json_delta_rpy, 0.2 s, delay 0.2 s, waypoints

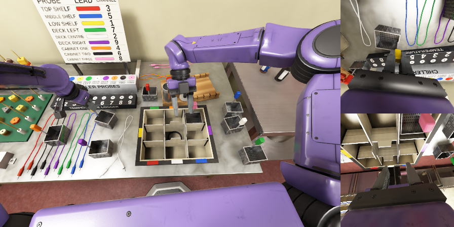R 406 -85 185, -56 -5 -82, 9 -100 0, 46. L 507 307 122, 19 -7 -98, 39 92 0, 16. Base. Head -6 57. Camera 120 -7 621, 54 -5 -84, -10 -100 0

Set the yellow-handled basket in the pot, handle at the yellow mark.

{"right": {"position": {"x": -2.2, "y": -18.8, "z": -0.8}, "rotation": {"roll": -0.1, "pitch": 0.0, "yaw": 0.0}}, "left": {"position": {"x": -0.6, "y": -1.8, "z": 16.0}, "rotation": {"roll": -0.3, "pitch": 0.3, "yaw": 0.0}, "grip": 0.00}, "base": {"forward": -0.5, "left": 0.0, "turn_left": 0.0}, "head": {"pan": 0.0, "tilt": -0.1}}
